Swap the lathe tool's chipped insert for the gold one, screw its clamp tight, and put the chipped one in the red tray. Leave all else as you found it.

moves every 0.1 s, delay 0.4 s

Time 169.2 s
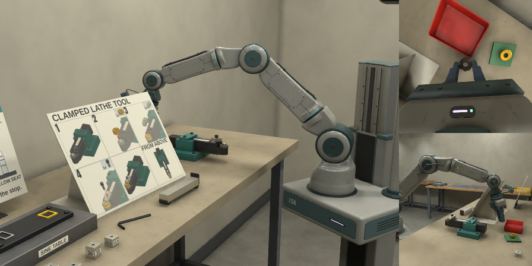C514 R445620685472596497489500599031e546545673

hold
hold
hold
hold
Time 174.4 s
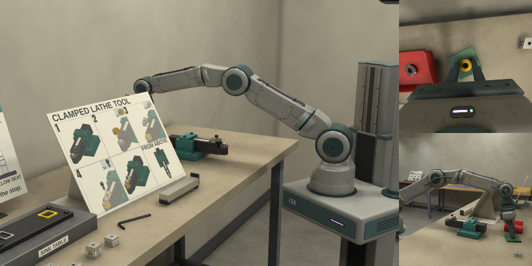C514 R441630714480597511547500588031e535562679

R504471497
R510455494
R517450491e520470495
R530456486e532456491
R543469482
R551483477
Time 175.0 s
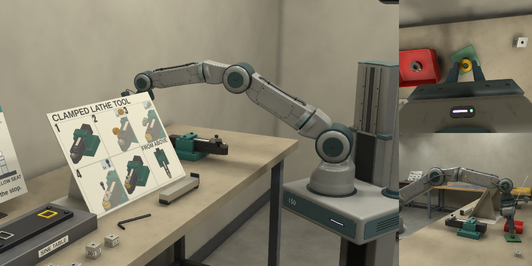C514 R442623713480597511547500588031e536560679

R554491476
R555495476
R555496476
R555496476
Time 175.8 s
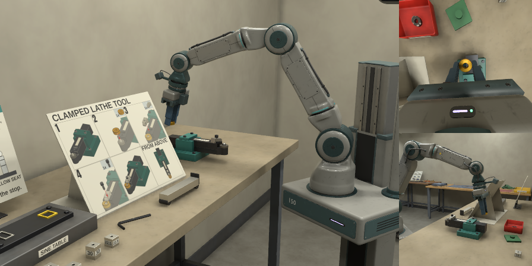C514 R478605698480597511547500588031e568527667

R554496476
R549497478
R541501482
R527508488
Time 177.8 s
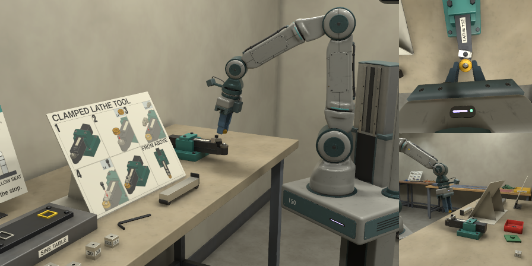C514 R523610679481597511547500588031e611514652

hold
hold
hold
hold
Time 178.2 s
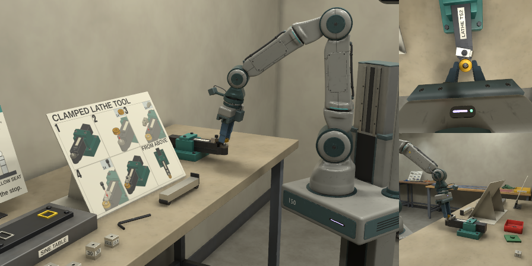C514 R524616679480597511547500588031e609514653

R500501500
R499503500
R499504499
R500504499
R500504500
R500505500
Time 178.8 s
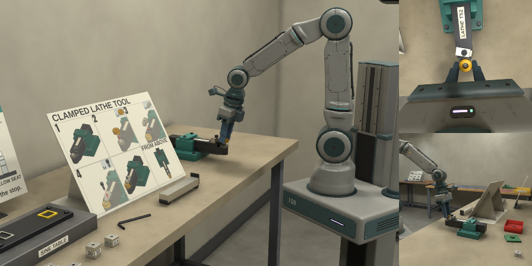C514 R524616679480597511547500588031e608514653

R500506499
R500505499
R500503499
hold
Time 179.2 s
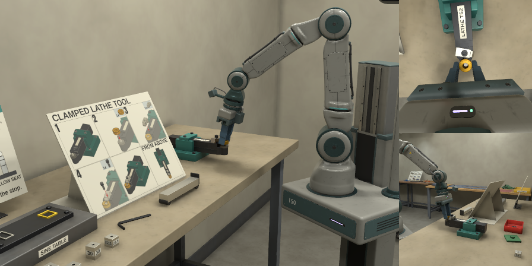C514 R524618679480597511547499588031e607514653

hold
R500500500500500500500
hold
hold
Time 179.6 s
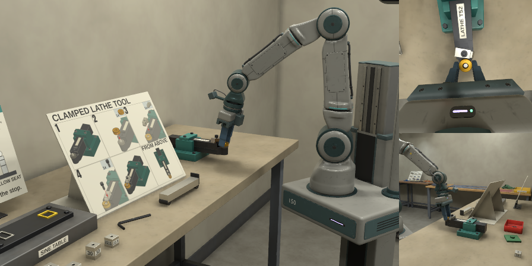C514 R524620679480597511547499588031e606514653

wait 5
R500500500500500500512
hold
hold
hold
R500497500
R500486499499500500500
R500476500499497500500
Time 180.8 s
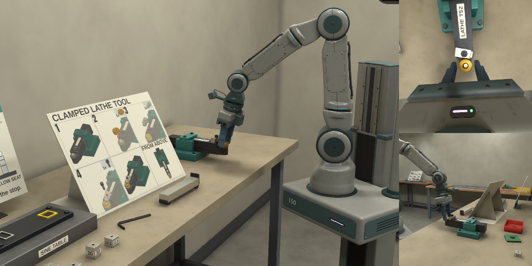C514 R524620679480597511547499588043e606514653

R498476502499484500500
R496484504500471499500
R494493505500462498500
R493497505500458498500
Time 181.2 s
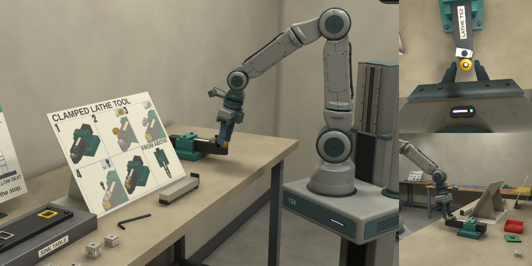C514 R524616679480597511547500588043e608514653

R492500505500456498500
R493501505500455498500
R494500505501456498500
R494501505501459498500
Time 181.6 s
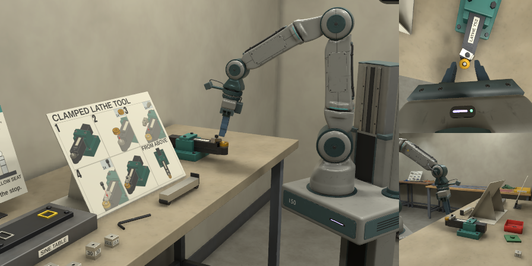C514 R522610680479598502508500600043e609514653

R495504503501468499500
R495509501500478499486
R497514499501489500500
R498518499500496500500
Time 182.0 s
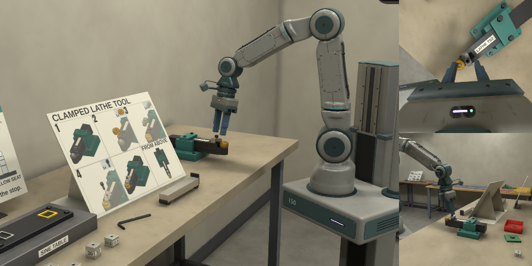C514 R519610682484598491448500586043e602515656

R499512499
R500504500500500500483
hold
hold
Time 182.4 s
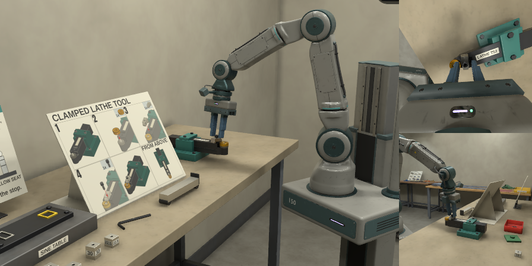C514 R517614683488599488427500569029e596516658

R500500500
R500500500500500500493
hold
hold
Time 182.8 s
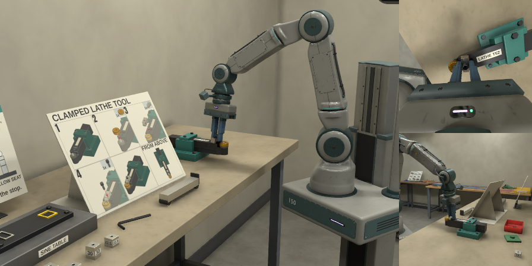C514 R517617682488598487427500568017e594516658

R500499500502500498500
R500499500505500496500
R499498500507500494500
R499498500507500493500
R500499500506500494500
R500499500505503495500
R501499500503517497500
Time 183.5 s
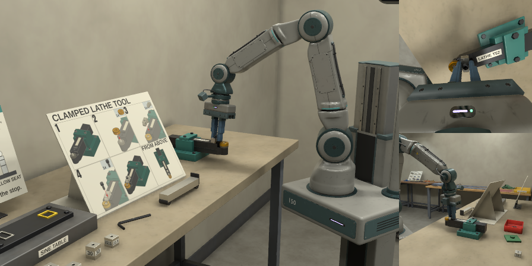C514 R517616682492599492427500568017e594516658

R500499500501532499500
R500499500500541500500
R500499500500543500500
R500499500500543500500
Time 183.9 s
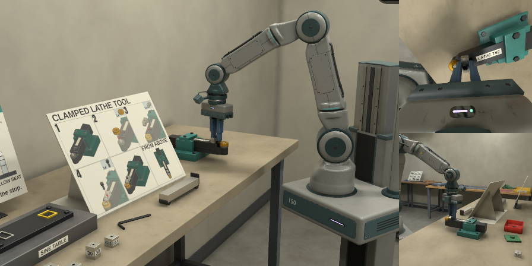C514 R517616682500600500429500571017e591517657

R500499500500543501500
R500499500500543501500
R500499500500541500500
R500499500500532500500
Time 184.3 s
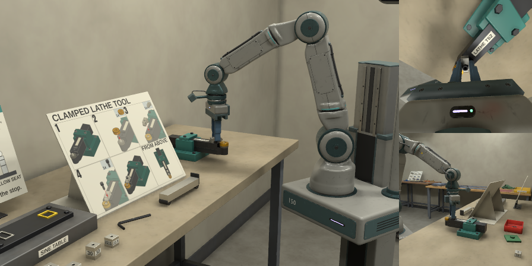C514 R517616683500600500479500598017e591517657

R500499500500521500500
hold
R500499499500503500500
hold
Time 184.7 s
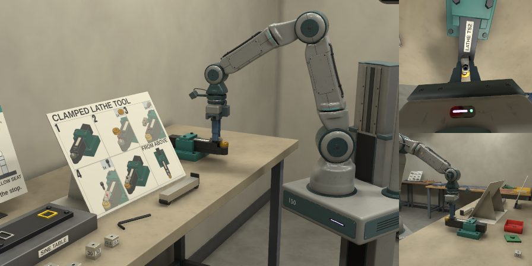C514 R517616683500600500536500593017e591517656

hold
hold
hold
hold
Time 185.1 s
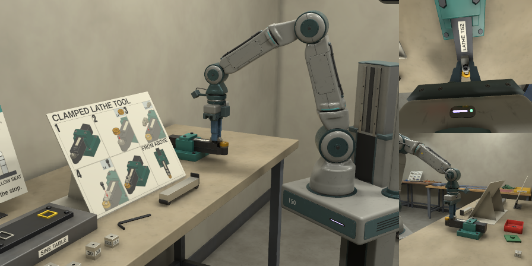C514 R517616682500600500548500588017e590517656

R501500500
R502500500
hold
R501501500
hold
R501502500
R500503500
R500504500
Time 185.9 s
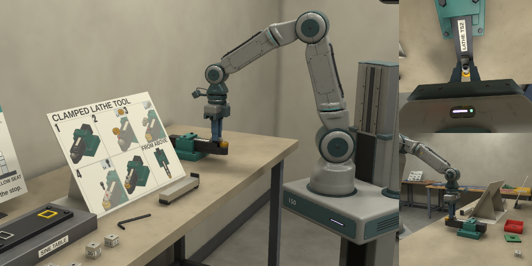C514 R518616682500600500547500588017e591517656

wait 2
R499503500
hold
R499503500500498500500
R499503499500497500500
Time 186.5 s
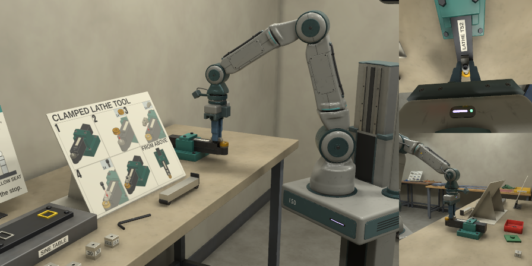C514 R518616682500600500547500588017e591517656

R500501499500499500500
R501499499500502500500
R501499499500504500500
R501500500500504500500
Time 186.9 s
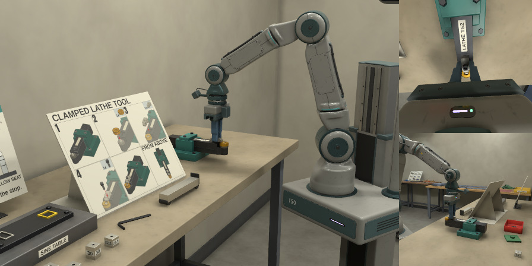C514 R517617682500600500546500589017e591517656

R501500501500501500500
R502500501500498500500
R501500501500496499500
R500500501500496499500
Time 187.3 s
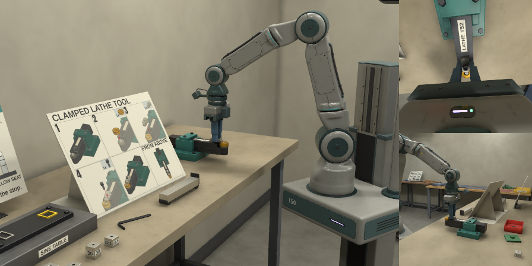C514 R517617682500600500549500587017e591517656

R499500500500499499500
R499499500500502500500
hold
R501499499
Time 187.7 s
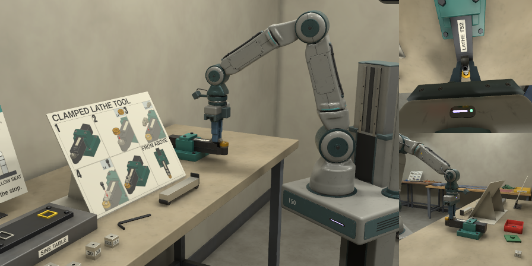C514 R518617683500600500546500589017e591517656

R501500499
hold
R500500500
hold
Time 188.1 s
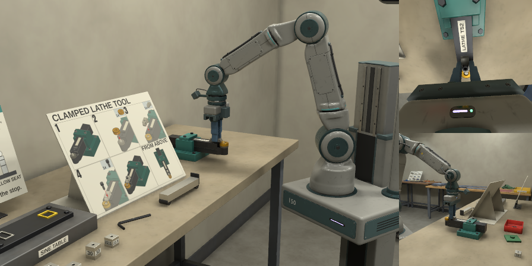C514 R517617683500600500547500588017e590517656

hold
R500501500
R500503500
R500504500
hold
R500500500
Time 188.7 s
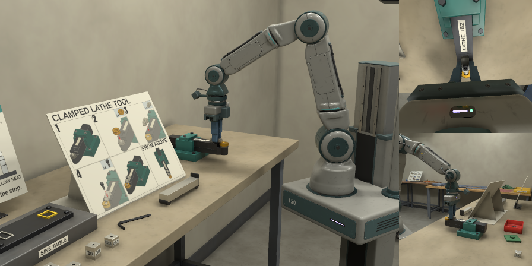C514 R517617682500600500547500588017e590517656

hold
hold
hold
hold
hold
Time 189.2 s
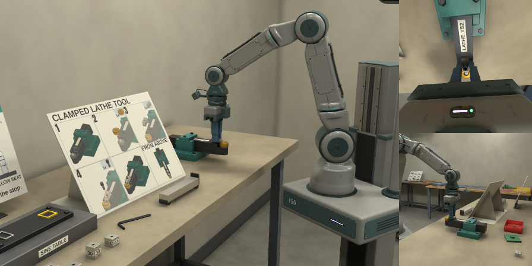C514 R517617682500600500547500588017e590517656

R500500500500500500510
R500500500500501500506
hold
R500495500500500500500
R499488500
R499487500500492500500
R500493500500482500500
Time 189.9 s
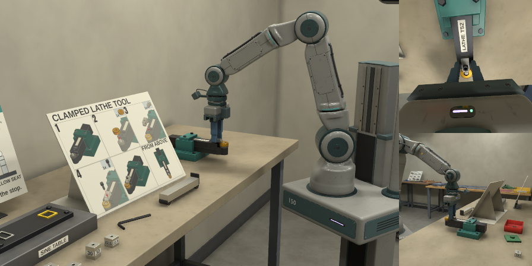C514 R517617682500600500547500588023e590517656

R500498501500471500500
R500499501500463500500
R499499500500458500500
R500500499500456500500
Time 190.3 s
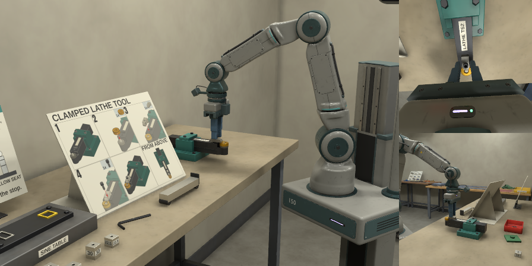C514 R517614682500600500544500590023e592517656

R500500500500455499500
R500500500500455499500
R499500500500459500500
R500500500500463500500
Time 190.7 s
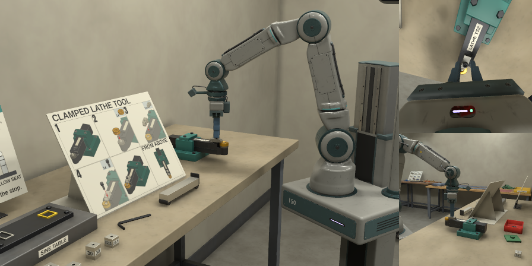C514 R517613682500600500498500600023e592516656

R500499500500474500500
R500500500500488500500
R501500500500497500500
R501500500
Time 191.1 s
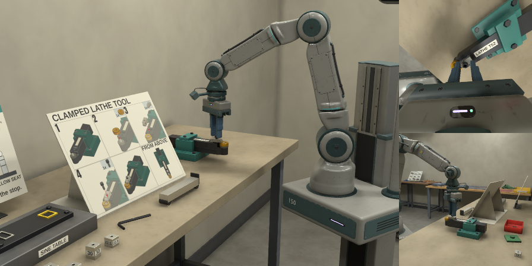C514 R517613683500600500441500580023e592516657

hold
R500500500500500500477
hold
hold
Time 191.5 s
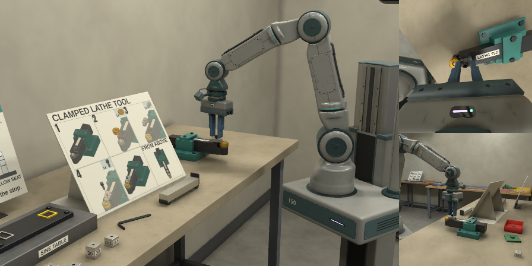C514 R517613682500600500423500564023e592516657

R500500500
hold
hold
R500500500500524500500
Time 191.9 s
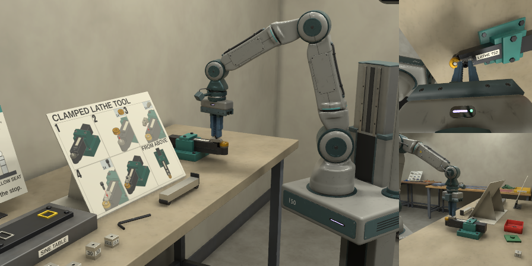C514 R517613682500600500423500564012e593516657

R500500500500547500500
R500500500500558500500
R500501500500559500500
R500501500500559501500
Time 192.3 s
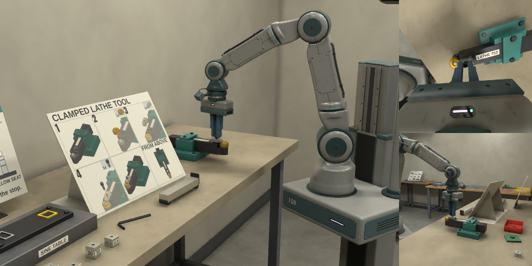C514 R517613682500600500423500564012e592516657

R500500500500559501500
R500500500500559500500
R500500500500560500500
R500500500500560500500
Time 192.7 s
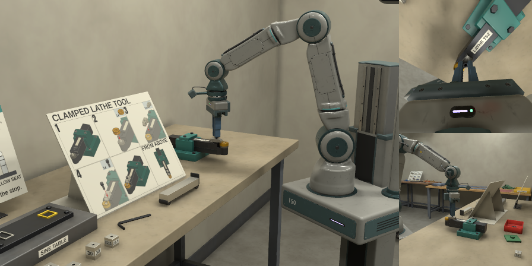C514 R517613682500600500485500599011e592516656

R500500500500560501500
R500500500500559501500
R500500500500559501500
R500500500500559500500
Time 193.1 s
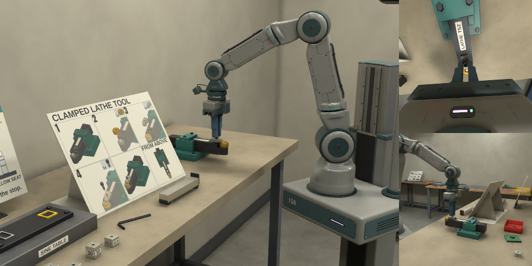C514 R517613682500600500563500578011e592517655

R500500500500560500500
R500500500500560500500
R500500500500559501500
R500500500500559501500
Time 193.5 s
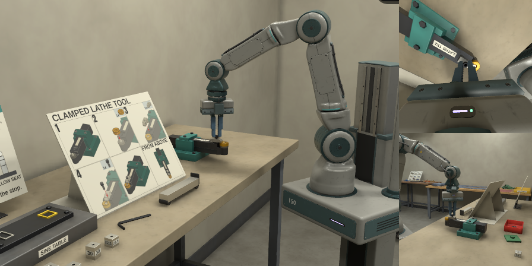C514 R517613682500600500600500506011e592517654

R500500500500557500500
R500500500500544500500
R500500500501528500500
R500500500500513500500
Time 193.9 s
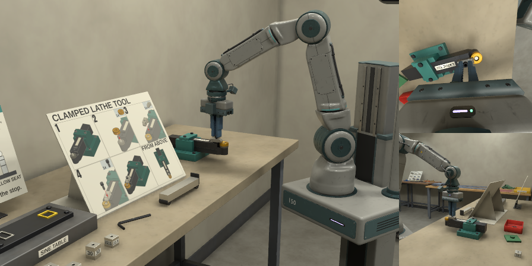C514 R517613682500600500571500430011e591517653

R500500500500504500510
hold
hold
hold
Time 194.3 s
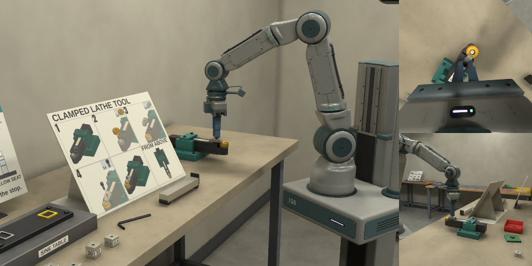C514 R517613683500600500517500401011e591517653

R500500500500496500500
R500500500500477500500
R500500500500456500500
R500499500500444500500
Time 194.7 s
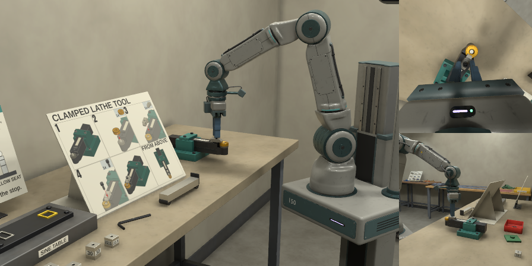C514 R517613682500600500513500401021e591517653

R500499500500441499500
R500499500500441499500
R500499500500441500500
R500499500500441500500
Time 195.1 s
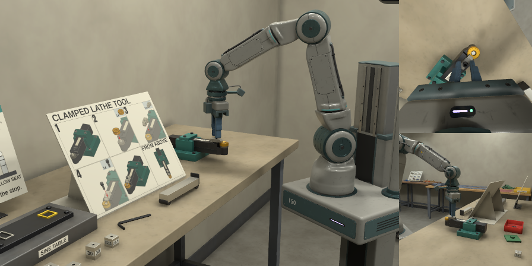C514 R517613682500600500542500409021e591517653

R500499500500441500500
R499500500500441499500
R500500500500441499500
R500500500500441499500
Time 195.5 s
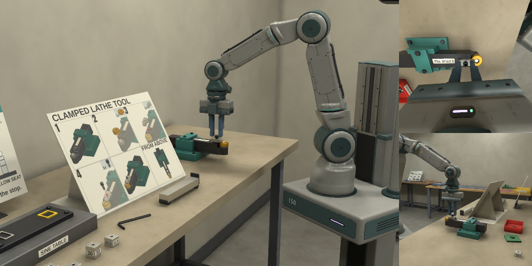C514 R517613682500600500595500469021e592517654

R501500500500441500500
R500500500500440500500
R500500500500440499500
R499500500500441499500
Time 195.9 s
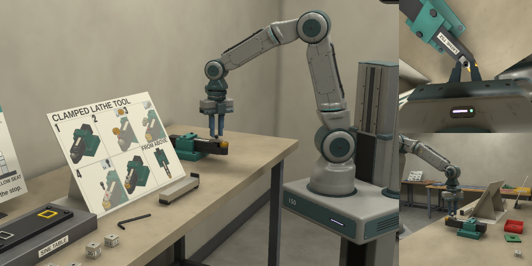C514 R517612682500600500587500550021e592517655

R500500500500441500500
R501500500500441500500
R501499500500441499500
R500500500500441499500
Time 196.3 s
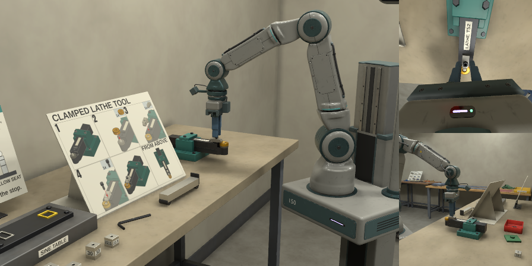C514 R517612682500600500521500598021e592516655

R499501500500441500500
R500501500500441500500
R500500500500441500500
R500500500500441499500
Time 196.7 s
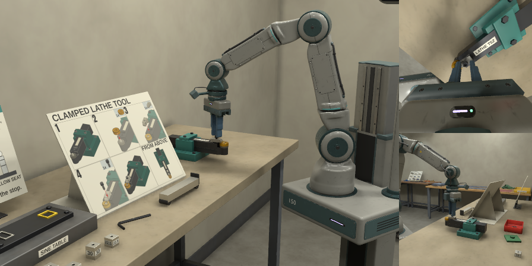C514 R517612682500600500443500582021e592516656

R500501500500441499500
R500501500500441500500
R500501500500444500500
R500500500500464500500
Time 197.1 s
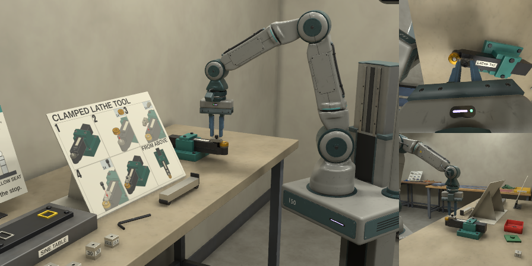C514 R517613682500600500401500513021e593516657

R500500500500485500500
R500500500
R500500500500500500479
hold
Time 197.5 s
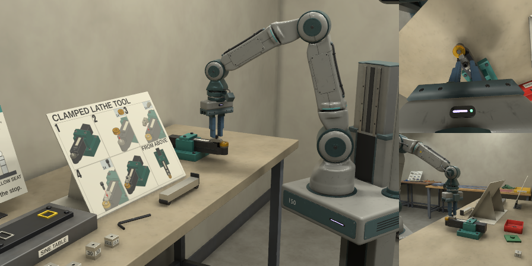C514 R517613682500600500423500437021e593516657

hold
hold
hold
hold
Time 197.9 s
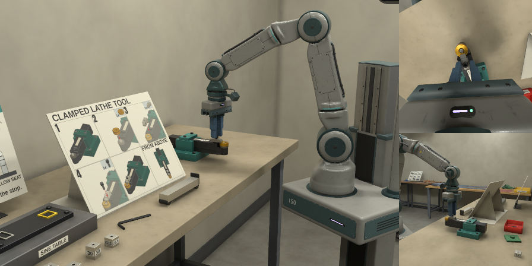C514 R517613682500600500432500427013e593516657

R500501500500523500500
R500501500500546500500
R500501500500559501500
R500501500500560501500
R500501500500560500500
R500501500500559500500
